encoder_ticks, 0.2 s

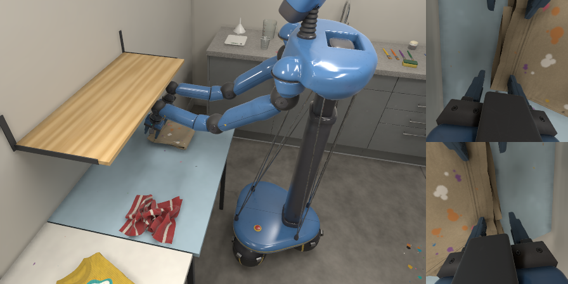R joints -10 47 50 7 -76 -83, 757 -69 820, 34 18 -92, 94 1 35, 52. L joints -10 47 50 7 -76 -82, 756 67 820, 34 -18 -92, -94 -1 -34, 52. Torso joints 582. Base. Camera 138 1316 1851, 16 -76 -62, -97 -23 2
1933,2581,2619,2127,1189,1107,52,1930,2580,2623,2123,1187,1121,52,582,0,0,2048

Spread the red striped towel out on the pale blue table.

1932,2551,2687,2116,1203,1106,52,1927,2546,2693,2109,1205,1120,52,582,0,0,2048
